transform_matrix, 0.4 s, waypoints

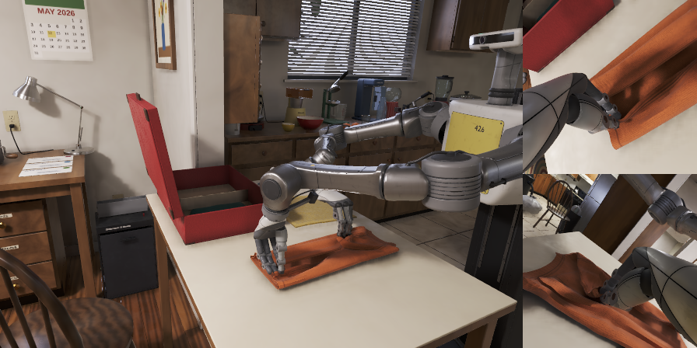R 508 30 42, -14 39 -91, -31 85 42, 0, tips 17 42 135, 24 54 136, 6 51 135, -11 51 132. L 746 191 33, -14 39 -91, -31 85 42, 0, tips 17 -44 136, 27 -56 136, 7 -54 137, -11 -52 131. Base. Camera 908 941 522, -14 -94 -30, -99 14 3
right matrix: -0.939 -0.314 -0.140 0.508 -0.344 0.853 0.393 0.030 -0.004 0.417 -0.909 0.042; gripper: 0.000; thumb: 0.017 0.042 0.135; index: 0.024 0.054 0.136; middle: 0.006 0.051 0.135; ring: -0.011 0.051 0.132
left matrix: -0.939 -0.314 -0.142 0.746 -0.345 0.853 0.391 0.191 -0.002 0.416 -0.910 0.033; gripper: 0.000; thumb: 0.017 -0.044 0.136; index: 0.027 -0.056 0.136; middle: 0.007 -0.054 0.137; ring: -0.011 -0.052 0.131
base: 0.000 0.000 0.000

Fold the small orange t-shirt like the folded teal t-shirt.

right matrix: -0.939 -0.312 -0.144 0.508 -0.343 0.850 0.399 0.028 -0.002 0.424 -0.906 0.039; thumb: 0.020 0.066 0.126; index: 0.021 0.040 0.130; middle: 0.006 0.046 0.132; ring: -0.011 0.052 0.131
left matrix: -0.939 -0.314 -0.142 0.746 -0.345 0.850 0.398 0.190 -0.004 0.422 -0.907 0.032; thumb: 0.021 -0.070 0.126; index: 0.023 -0.043 0.131; middle: 0.006 -0.046 0.132; ring: -0.011 -0.051 0.131
